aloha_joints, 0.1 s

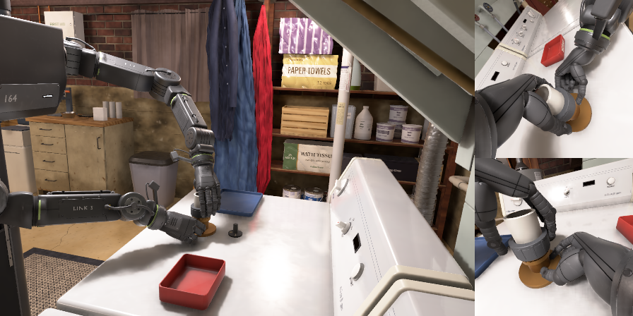R joints 15 5 -45 74 -11 -24 92, 522 80 13, 22 75 -62, 96 -27 2, 11, tips 19 22 103, 17 56 103, 5 36 61, -8 34 54, -18 33 49. L joints 75 37 -110 84 94 -26 -22, 530 109 68, 0 3 -100, -46 89 2, 67, tips 13 0 105, 18 -79 105, 3 -79 105, -11 -79 102, -24 -79 90. Torso joints 918. Base. Camera 766 -728 424, -16 96 -23, 98 17 3
[1.315, 0.653, -1.919, 1.466, 1.640, -0.450, -0.384, 0.83, 0.013, 0.000, 0.105, 0.018, -0.079, 0.105, 0.003, -0.079, 0.105, -0.011, -0.079, 0.102, -0.024, -0.079, 0.090, 0.266, 0.083, -0.780, 1.298, -0.185, -0.418, 1.598, 0.14, 0.019, 0.022, 0.103, 0.017, 0.056, 0.103, 0.005, 0.036, 0.061, -0.008, 0.034, 0.054, -0.018, 0.033, 0.049, 0.918, 0.000, 0.000, 0.000]

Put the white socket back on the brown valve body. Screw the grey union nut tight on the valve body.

[1.210, 0.696, -1.790, 1.614, 0.875, -0.575, 0.604, 0.82, 0.013, 0.000, 0.105, 0.018, -0.078, 0.105, 0.003, -0.079, 0.105, -0.010, -0.080, 0.102, -0.024, -0.080, 0.090, 0.275, 0.064, -0.783, 1.245, -0.188, -0.413, 1.598, 0.22, 0.013, 0.018, 0.104, 0.013, 0.060, 0.105, 0.005, 0.037, 0.061, -0.008, 0.034, 0.054, -0.018, 0.033, 0.049, 0.917, 0.000, 0.000, 0.000]
